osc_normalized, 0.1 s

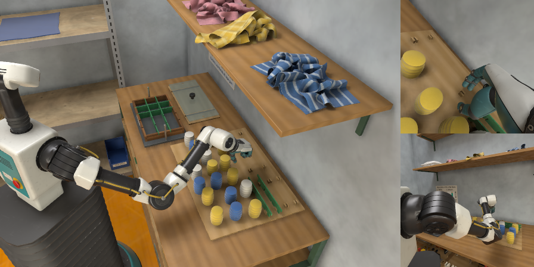R 574 -549 106, 9 -3 -99, 94 -33 10, 34, tips 15 22 125, 24 71 126, 7 71 125, -10 40 66, -21 39 59. Base. Camera -374 -944 1116, 64 40 -65, 53 -85 0

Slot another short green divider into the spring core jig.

[-0.044, -0.141, -0.002, 0.003, 0.002, -0.085, 0.31, 0.000, 0.000, 0.000, 0.000, 0.000, 0.000, 0.000, 0.000, 0.000, 0.000, 0.000, 0.000, 0.000, 0.000, 0.000, 0.000, 0.000, 0.000]
